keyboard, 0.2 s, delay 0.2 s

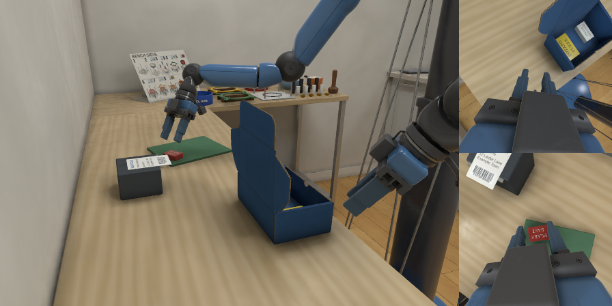R -192 347 1071, -32 82 -48, -84 0 55, 47. L 209 282 514, -53 81 26, 44 0 90, 30. Base. Camera 432, 0 35 94, 100 1 0

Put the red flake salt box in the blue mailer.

R> f4 s1 z25
